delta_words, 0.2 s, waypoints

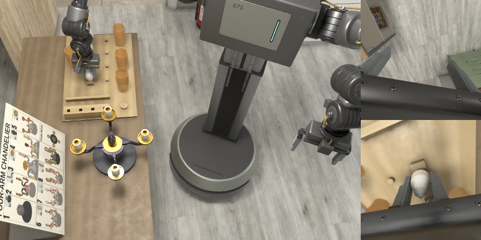R -324 1311 1040, 0 100 0, -100 0 -3, 34. L 448 925 479, 0 100 0, 94 0 -34, 110. Base. Camera 1369, 5 85 53, 100 -6 0

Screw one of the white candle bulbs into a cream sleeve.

R up 25 tipaway 0 close 6 L right 0 B500500500
